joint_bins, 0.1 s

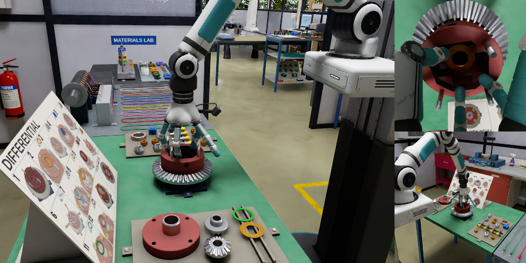R joints -13 50 96 0 34 -21, 603 127 104, 0 -1 -100, 82 57 0, 61, tips 0 -38 147, 113 -37 129, 23 31 147, -23 31 147, -113 -36 129. Torso joints 813. Base. Camera 639 1008 513, -8 -92 -37, -100 8 2

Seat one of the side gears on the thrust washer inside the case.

128 122 129 128 132 126 98 128 128 128 128 128 128 128 128 128 128 128 128 128 128 128 128 128 128 128
